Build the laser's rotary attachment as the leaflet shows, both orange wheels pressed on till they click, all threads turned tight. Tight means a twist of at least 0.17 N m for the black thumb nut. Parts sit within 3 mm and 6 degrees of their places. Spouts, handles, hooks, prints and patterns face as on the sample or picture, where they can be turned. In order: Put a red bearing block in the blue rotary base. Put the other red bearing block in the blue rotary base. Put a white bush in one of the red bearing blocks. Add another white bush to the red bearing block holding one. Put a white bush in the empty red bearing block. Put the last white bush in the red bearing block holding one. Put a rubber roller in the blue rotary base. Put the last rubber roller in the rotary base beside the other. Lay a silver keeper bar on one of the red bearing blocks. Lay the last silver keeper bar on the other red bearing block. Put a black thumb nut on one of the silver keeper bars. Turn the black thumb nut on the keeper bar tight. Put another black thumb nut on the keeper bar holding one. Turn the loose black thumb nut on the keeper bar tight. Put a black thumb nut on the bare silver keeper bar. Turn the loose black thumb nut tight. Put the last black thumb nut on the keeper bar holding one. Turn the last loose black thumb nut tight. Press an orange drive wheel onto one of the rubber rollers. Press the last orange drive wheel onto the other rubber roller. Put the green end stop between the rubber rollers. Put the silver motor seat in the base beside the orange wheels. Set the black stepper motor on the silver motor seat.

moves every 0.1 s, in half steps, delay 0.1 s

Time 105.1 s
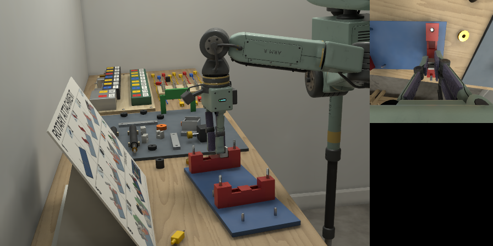C517 R519606540499600498474502596013e608561539

R500500500
hold
hold
hold
hold
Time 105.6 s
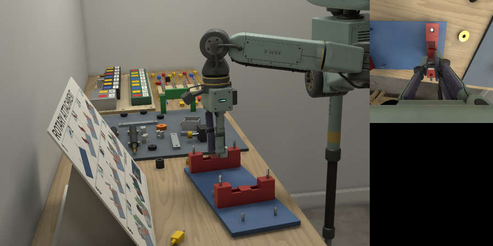C517 R519606540500600498474501596013e608561539

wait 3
R499498502501500503500
R499502502
R500506500502498501500
R500510500
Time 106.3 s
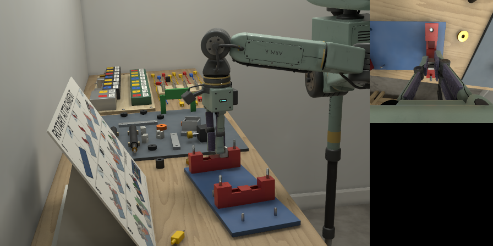C517 R519606540499600499473500596013e609561539

R500510500
hold
hold
R498502499500500500510
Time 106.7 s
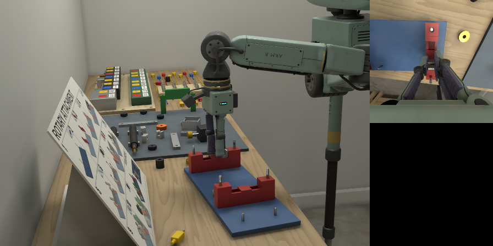C517 R519608540499600499473500596013e609562539

R498502499500500500509
hold
hold
R500496500
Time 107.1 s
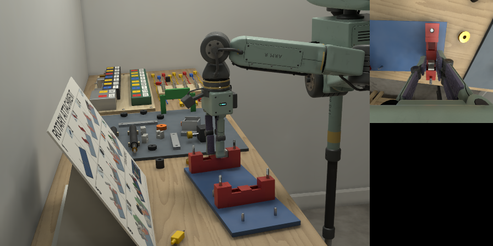C517 R519608540499600499473500596022e609562539

R498478504500502500500
R495456511500506500500
R479456539502518496500
R462468568501530492508
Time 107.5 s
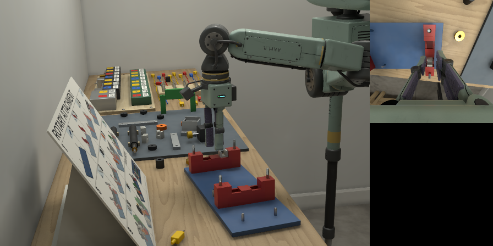C517 R517601543499600500478500598022e606559540

R450484585500536489500
R450494585500536489500
R452502586500538489500
R448504589500540489500
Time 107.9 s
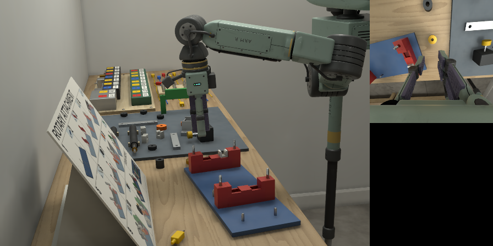C517 R507599561507600499505500600030e589556543

R449504587498538488500
R451504583498536490500
R452504586498538490500
R449504587498538490500
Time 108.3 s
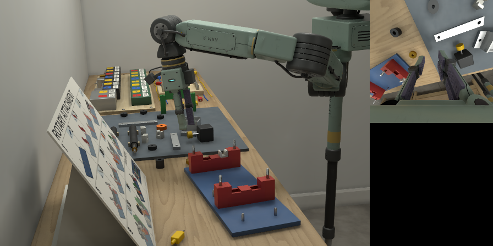C517 R497600579515599495532500595030e571555550

R449506587497538492500
R451508583495536491500
R455512579494534493500
R458516571496532494500
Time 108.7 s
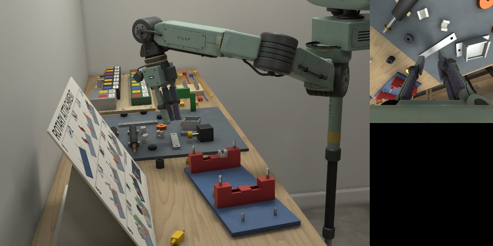C517 R486602597519597487556500583030e553555562

R470524550497524497500
R480530535499516497500
R489522519498508499500
hold
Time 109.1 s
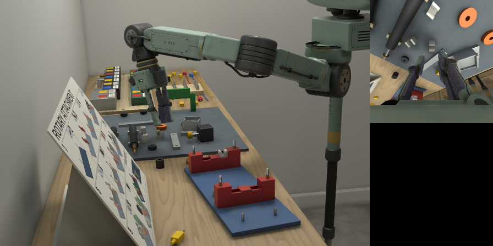C517 R481607605520597483566500575030e545558568

hold
hold
hold
R501504498
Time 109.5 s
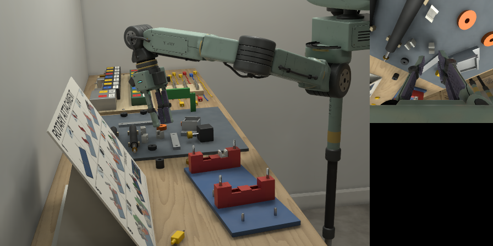C517 R481607605519597482566500575030e545557568

R503508499500496500500
R503512497500494500500
R505512498
R503510499500498500500
